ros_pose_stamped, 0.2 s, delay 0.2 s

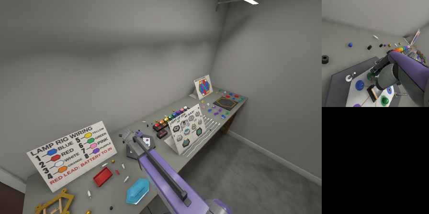R 683 227 913, 0 0 -100, 87 -50 0, 6, tips 15 37 122, 24 58 122, 6 58 123, -8 29 64, -17 31 57. Base. Camera 42 154 1703, 80 -17 -57, -21 -98 0
pose: {position: {x: 0.6829, y: 0.2268, z: 0.9130}, orientation: {x: 0.866, y: 0.500, z: 0.001, w: 0.000}}
gripper: {position: 0.0064}
thumb: {thumb_x: 0.0154, thumb_y: 0.0367, thumb_z: 0.1216}
index: {index_x: 0.0237, index_y: 0.0578, index_z: 0.1219}
middle: {middle_x: 0.0060, middle_y: 0.0584, middle_z: 0.1229}
ring: {ring_x: -0.0075, ring_y: 0.0289, ring_z: 0.0639}
little: {little_x: -0.0172, little_y: 0.0312, little_z: 0.0570}
base: {forward: 0.0000, left: 0.0000, turn_left: 0.000}

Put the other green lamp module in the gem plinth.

pose: {position: {x: 0.6828, y: 0.2269, z: 0.9088}, orientation: {x: 0.866, y: 0.500, z: 0.001, w: 0.000}}
gripper: {position: 0.0000}
thumb: {thumb_x: 0.0147, thumb_y: 0.0432, thumb_z: 0.1194}
index: {index_x: 0.0233, index_y: 0.0555, index_z: 0.1213}
middle: {middle_x: 0.0058, middle_y: 0.0533, middle_z: 0.1208}
ring: {ring_x: -0.0078, ring_y: 0.0291, ring_z: 0.0626}
little: {little_x: -0.0167, little_y: 0.0312, little_z: 0.0582}
base: {forward: 0.0000, left: 0.0002, turn_left: 0.000}
